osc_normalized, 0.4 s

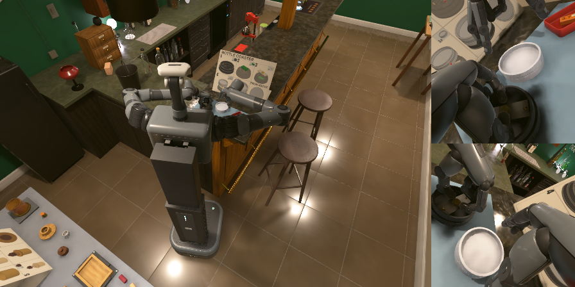R 558 -151 80, 0 0 -100, 82 57 0, 96, tips 17 -13 122, 29 106 123, 6 107 125, -13 40 67. L 554 -18 27, -8 -12 -99, -66 75 -4, 7, tips 18 -29 107, 25 -59 109, 6 -45 65, -13 -42 58. Base. Camera -642 -263 1131, 61 9 -78, 14 -99 0

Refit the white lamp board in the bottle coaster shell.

[0.001, 0.003, -0.006, 0.000, 0.000, 0.007, -1.00, 0.000, 0.000, 0.000, 0.000, 0.000, 0.000, 0.000, 0.000, 0.000, 0.000, 0.000, 0.000, -0.003, 0.023, 0.212, -0.008, -0.009, 0.000, 0.72, 0.000, 0.002, 0.001, 0.004, -0.014, -0.001, 0.000, 0.008, 0.045, 0.000, 0.011, 0.052, 0.000, 0.000, 0.000]
